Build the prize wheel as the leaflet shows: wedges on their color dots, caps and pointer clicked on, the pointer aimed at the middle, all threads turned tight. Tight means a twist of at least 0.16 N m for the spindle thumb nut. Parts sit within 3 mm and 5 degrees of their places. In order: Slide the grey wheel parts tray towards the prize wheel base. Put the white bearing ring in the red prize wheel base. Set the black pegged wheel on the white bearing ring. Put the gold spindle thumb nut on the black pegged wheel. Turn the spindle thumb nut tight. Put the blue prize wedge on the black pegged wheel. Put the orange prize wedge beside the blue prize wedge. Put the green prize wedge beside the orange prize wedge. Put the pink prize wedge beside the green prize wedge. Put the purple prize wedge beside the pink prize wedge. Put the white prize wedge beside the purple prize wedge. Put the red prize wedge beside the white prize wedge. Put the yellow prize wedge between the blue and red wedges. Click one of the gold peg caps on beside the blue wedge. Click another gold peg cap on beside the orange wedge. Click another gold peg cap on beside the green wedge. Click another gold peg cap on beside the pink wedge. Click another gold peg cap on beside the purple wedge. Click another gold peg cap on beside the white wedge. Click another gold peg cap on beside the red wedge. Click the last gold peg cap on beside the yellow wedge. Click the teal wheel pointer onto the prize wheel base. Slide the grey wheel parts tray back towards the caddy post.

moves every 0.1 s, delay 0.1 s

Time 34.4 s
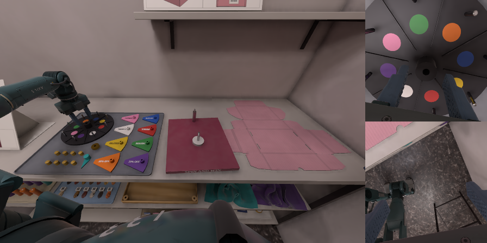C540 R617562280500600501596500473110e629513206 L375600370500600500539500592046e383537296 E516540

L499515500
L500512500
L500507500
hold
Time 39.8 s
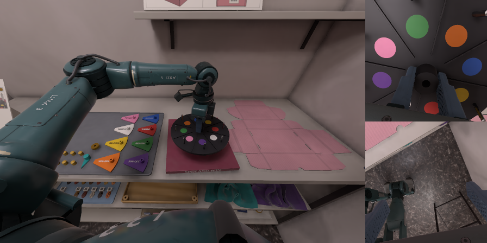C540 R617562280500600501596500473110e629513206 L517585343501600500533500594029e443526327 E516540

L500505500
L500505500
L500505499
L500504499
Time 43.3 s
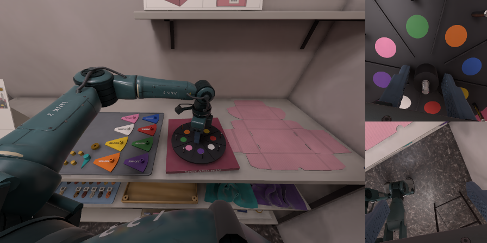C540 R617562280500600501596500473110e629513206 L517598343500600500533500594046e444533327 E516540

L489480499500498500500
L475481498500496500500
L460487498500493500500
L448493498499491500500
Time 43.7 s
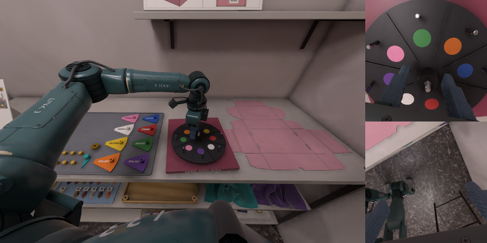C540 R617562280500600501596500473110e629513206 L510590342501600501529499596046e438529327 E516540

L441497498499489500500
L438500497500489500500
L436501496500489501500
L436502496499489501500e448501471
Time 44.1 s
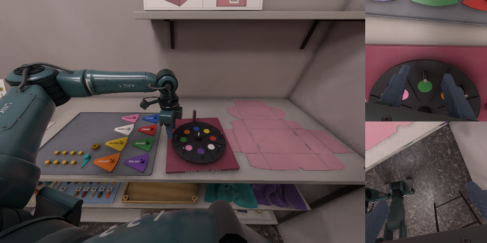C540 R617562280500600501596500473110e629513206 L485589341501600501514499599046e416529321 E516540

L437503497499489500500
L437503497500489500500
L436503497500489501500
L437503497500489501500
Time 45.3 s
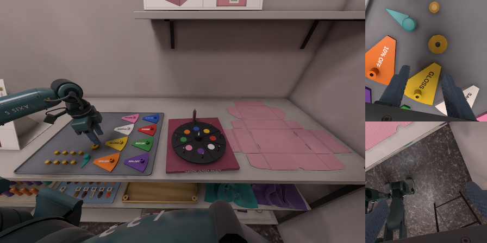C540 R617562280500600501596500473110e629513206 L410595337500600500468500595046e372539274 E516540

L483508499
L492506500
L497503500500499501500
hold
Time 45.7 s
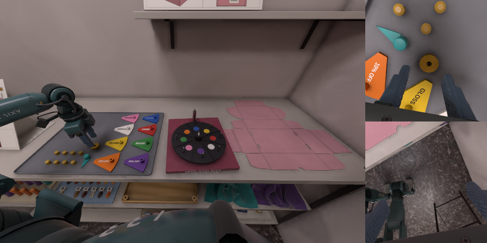C540 R617562280500600501596500473110e629513206 L404598337501600500465500594046e371539269 E516540

hold
hold
hold
L497505501500501500497
L494511501
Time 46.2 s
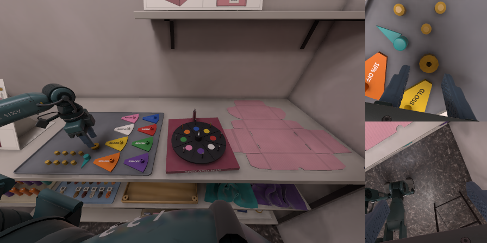C540 R617562280500600501596500473110e629513206 L404598337500600500465500594046e371539269 E516540

L495518501
L498521500
L500519500
L500513500
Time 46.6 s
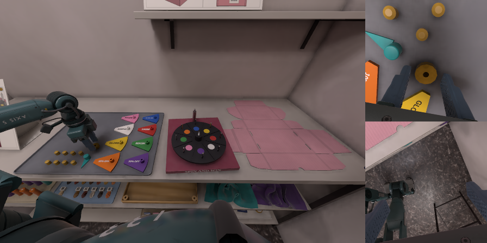C540 R617562280500600501596500473110e629513206 L402606337500600500465500594043e371539270 E516540

L500506500
L500502500
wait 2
L500500500500500500460
L500500500500500500460
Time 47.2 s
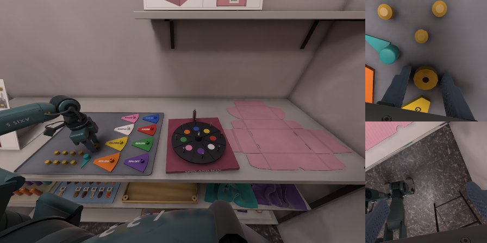C540 R617562280500600501596500473110e629513206 L402608337500600500465500594043e371539270 E516540

L500500500500500500460
L500500500500500500465
hold
hold
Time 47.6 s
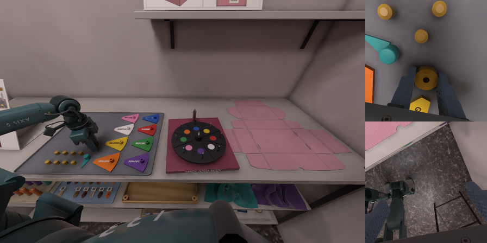C540 R617562280500600501596500473110e629513206 L402608337500600500465500594029e371539270 E516540

L500496500
L500490500
L503482500500498500500
L509476500500494500500
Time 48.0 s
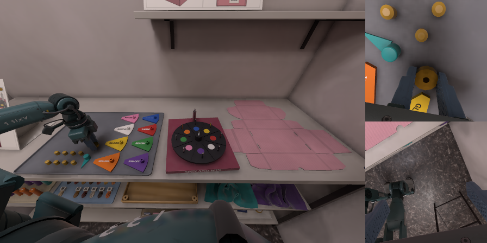C540 R617562280500600501596500473110e629513206 L402606337500600500465500594029e371539270 E516540

L521473501500488500500
L536474502500480500500
L549477503500472500500
L557480503499467500500e514492535
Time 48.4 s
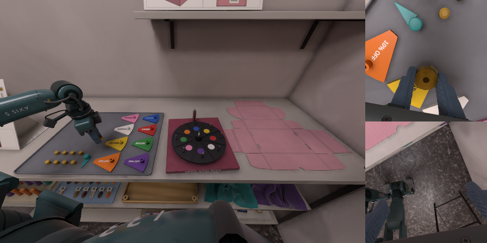C540 R617562280500600501596500473110e629513206 L413595337500600500445500584029e372539273 E516540

Re500499500 L562483503499464499500e518488540
L564487502500463499500e523487543
L564489503500462500500e529486545
L564491503500462500500e532486544
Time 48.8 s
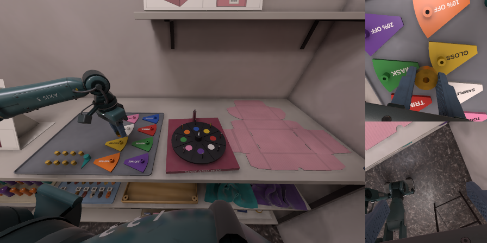C540 R617562280500600501596500473110e629513206 L439588339500600500411500546029e379535289 E516540

L564492503500462499500e538486543
L565493503500462499500e542488541
L565495503500462499500e548489539
L565497503500462500500e551489535
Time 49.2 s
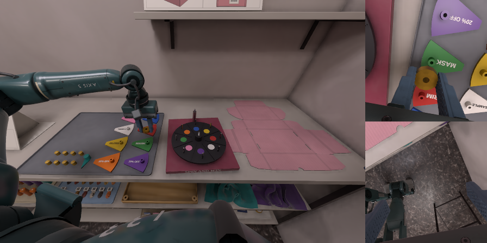C540 R617562280500600501596500473110e629513206 L467585340500600500400500493029e395529308 E516540

L565498503500462500500e555490531
L565499503500462499500e557492526
L562500503500463499500
L557501502500466499500
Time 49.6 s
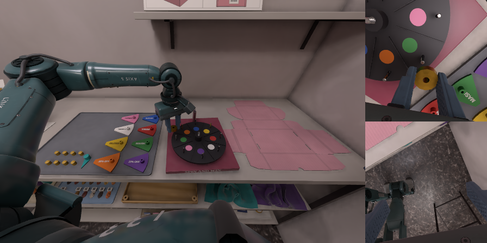C540 R617562280500600501596500473110e629513206 L494585341500600500418500443029e418525321 E516540

L549502502500471499500
L540502502500477500500
L529502502500483500500
L520503501500488500500
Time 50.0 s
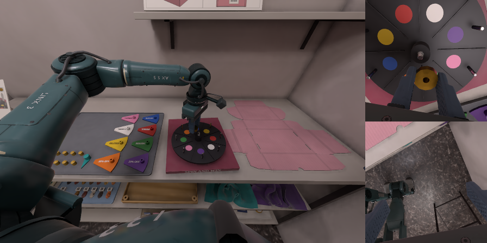C540 R617562280500600501596500473110e629513206 L513586342500600500446500416029e439524326 E516540

L511503500500493499500
hold
hold
hold
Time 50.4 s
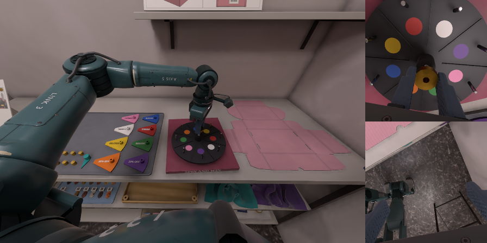C540 R617562280500600501596500473110e629513206 L517587342501600500454500411029e444525326 E516540

L500501500
L500503500
L500505500
L500506500
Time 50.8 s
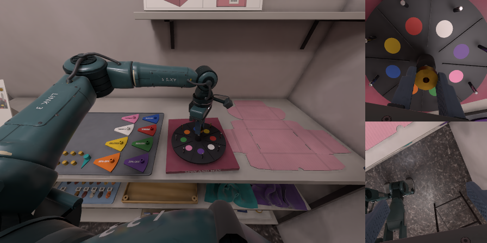C540 R617562280500600501596500473110e629513206 L517587342501600500454500411029e444525326 E516540

L500506500
L500506500
L499505500
L499505500
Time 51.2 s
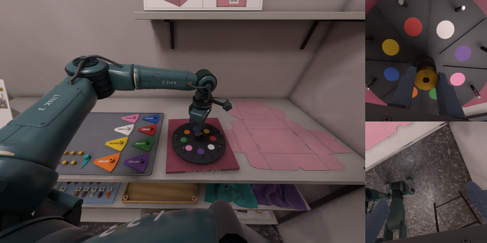C540 R617562280500600501596500473110e629513206 L517590342501600500453500411029e444526327 E516540

L500506501
hold
L500500500
hold
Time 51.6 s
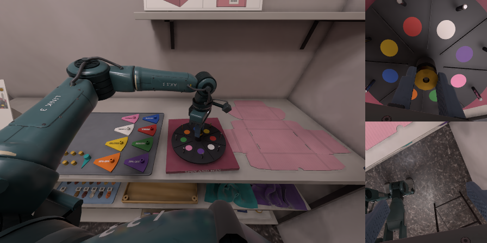C540 R617562280500600501596500473110e629513206 L517591343501600500453500412029e444527327 E516540

hold
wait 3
L500500501500513500500
L500500501500528500500
L500500501500542500500
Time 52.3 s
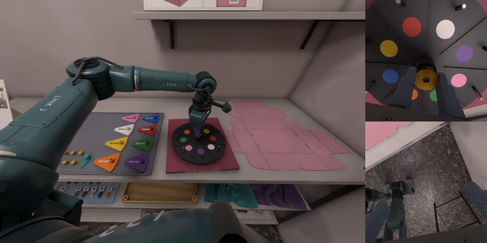C540 R617562280500600501596500473110e629513206 L517591342501600500448500415029e444527327 E516540

L500500500500552500500
L500500500500556500500
L500500500500557500500
L500500501500557500500
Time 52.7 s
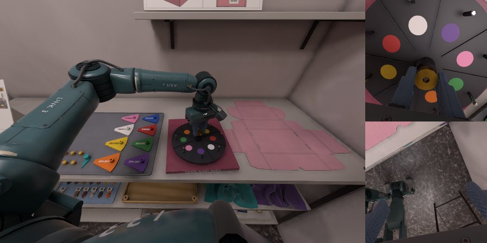C540 R617562280500600501596500473110e629513206 L517591342500600499405500468029e444529327 E516540

L500500501500557500500
L500500501500557500500
L500500501500557500500
L500500501500557500500e501499500
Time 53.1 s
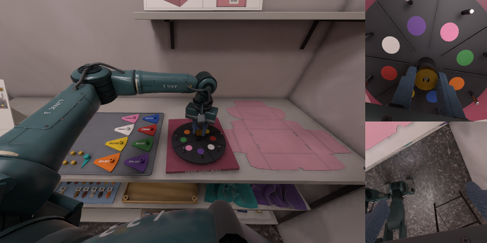C540 R617562280500600501596500473110e629513206 L517591342500600499412500548029e444531327 E516540

L500500501500557500500
L500500501500557500500
L500500501500557500500
L500500501500557500500
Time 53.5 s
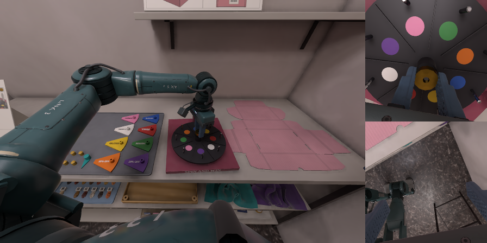C540 R617562280500600501596500473110e629513206 L517592342500600500475500597029e444531327 E516540

L500500501500557500500
L500500501500557500500
L500500501500557500500
L500500501500557500500
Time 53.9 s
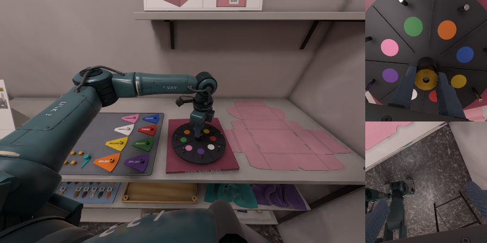C540 R617562280500600501596500473110e629513206 L517592343500600500554500584029e444533328 E516540

L500500501500557500500
L500500501500557500500e500500500
L500500501500557500500
L500500501500557500500
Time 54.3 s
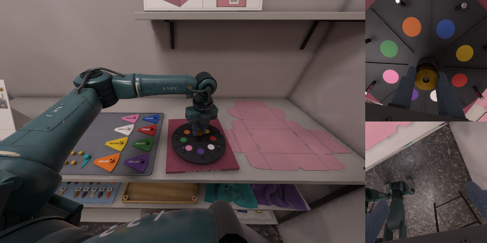C540 R617562280500600501596500473110e629513206 L517592343500600500598500517029e444534328 E516540

L500500501500557500500
L500500501500557500500
L500500501500555500500
L500500501500548500500
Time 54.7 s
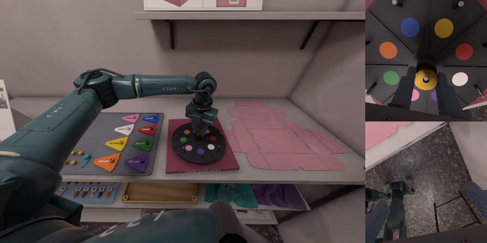C540 R617562280500600501596500473110e629513206 L517592343500600500580500440029e443535328 E516540

L500500501500537500500
L500500501500521500500
L500500501500508500500
hold
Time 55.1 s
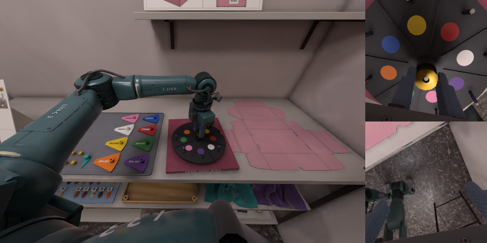C540 R617562280500600501596500473110e629513206 L517592343501600500538500407029e443535328 E516540

hold
L500500501500499500510
hold
hold
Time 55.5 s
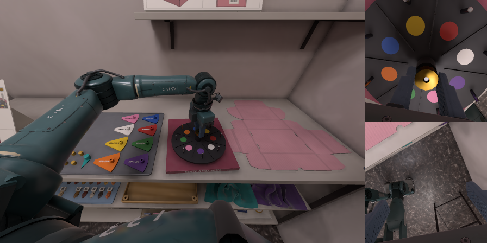C540 R617562280500600501596500473110e629513206 L517592343501600500536500407035e443535328 E516540

hold
L500500499500498500500
L500500499500487500500e501496500
L500500500500472500500
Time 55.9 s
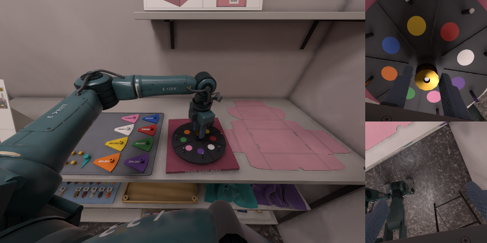C540 R617562280500600501596500473110e629513206 L517592343501600500539500408039e443535328 E516540

L500500500500458500500
L500500500500448500500
L500500500500443500500
L500500500500442500500
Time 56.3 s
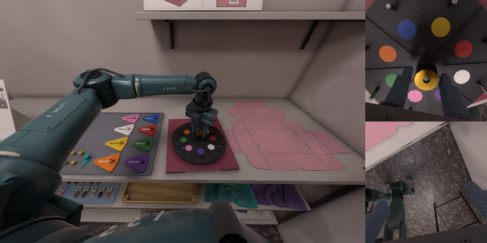C540 R617562280500600501596500473110e629513206 L517592343500600501586500449039e443534328 E516540

L500500500500442500500
L500500500499442500500e502497500
L500500500499442500500
L500500500500442500500
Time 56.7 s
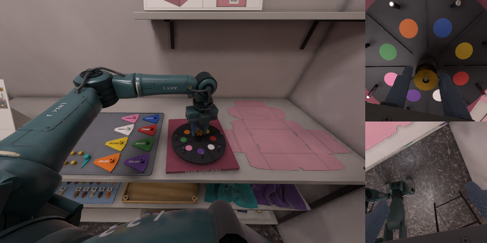C540 R617562280500600501596500473110e629513206 L517592343500600500595500530039e444534327 E516540

L500500500500443500500
L500500500500443500500
L500500500500442500500
L500500500500442500500e501496500
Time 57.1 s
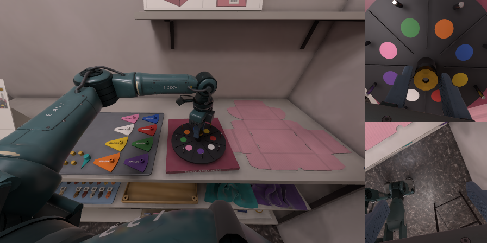C540 R617562280500600501596500473110e629513206 L517592343499600500542500591039e444533327 E516540

L500500500500442500500
L500500500500442500500
L500500500500442500500
L500499500500442500500
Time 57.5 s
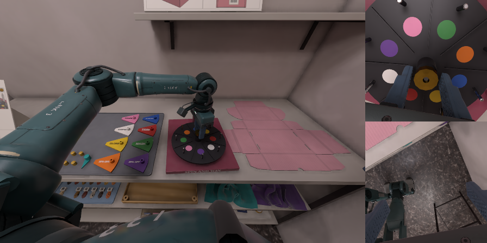C540 R617562280500600501596500473110e629513206 L517592342499600500461500592039e444532327 E516540

L500500500500442500500e499494499
L500500500500443500500
L500500500500443500500
L500499500500442500500
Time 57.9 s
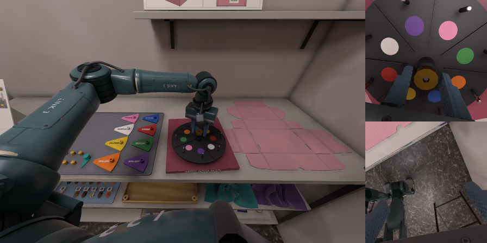C540 R617562280500600501596500473110e629513206 L517591343500600500406500533039e444530327 E516540

L500500500500442500500
L500500500500442500500
L500501500499443500500
L500500500499444500500
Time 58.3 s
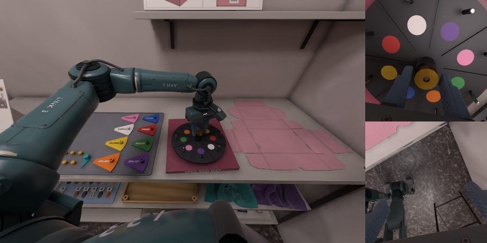C540 R617562280500600501596500473110e629513206 L517591343500600500412500452039e444529327 E516540

L500500500500451500500
L500500500500462500500
L500500500500479500500
hold
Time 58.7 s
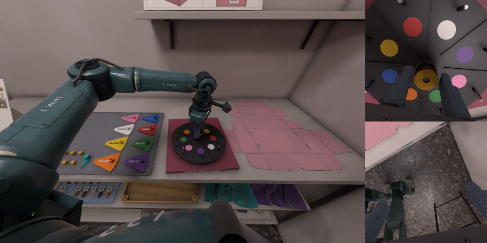C540 R617562280500600501596500473110e629513206 L517591343501600500458500409039e444528327 E516540

L500500500500499500500
hold
hold
L500500500500500500461
hold
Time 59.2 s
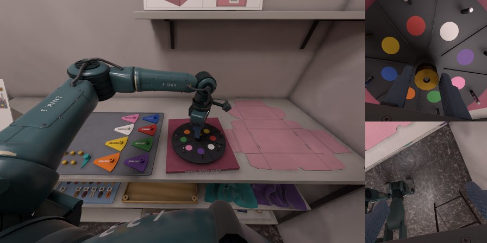C540 R617562280500600501596500473110e629513206 L517591343501600500460500408038e444528327 E516540

hold
hold
L500500500500503500500
L500500500500514500500
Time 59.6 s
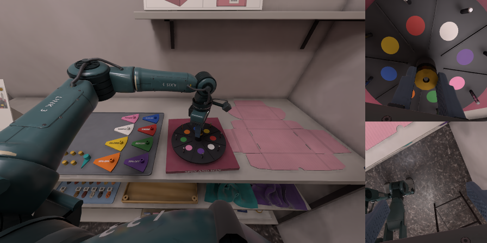C540 R617562280500600501596500473110e629513206 L517591342501600500460500408029e444528327 E516540

L500500500500528500500
L500500500500542500500
L500500500500552500500e501499500
L500500500500557500500
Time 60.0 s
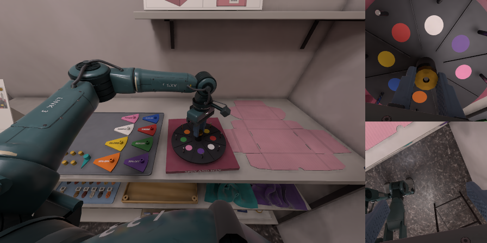C540 R617562280500600501596500473110e629513206 L517591342500600499423500436029e444529327 E516540

L500500500500558500500
L500500500500558500500
L500500500500558500500
L500500500500557500500
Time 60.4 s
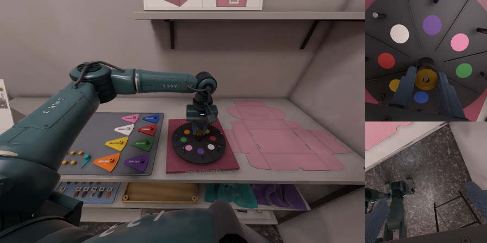C540 R617562280500600501596500473110e629513206 L517592342500600499401500514029e444530327 E516540

L500500500500558500500
L500500500500558500500
L500500500500558500500
L500500500500558500500
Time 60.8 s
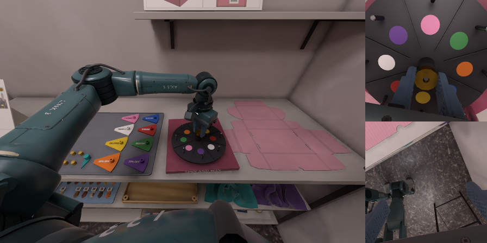C540 R617562280500600501596500473110e629513206 L517592342499600500444500583029e444531327 E516540

L500500501500558500500
L500500501500558500500e500500500
L500500501500558500500
L500500501500558500500
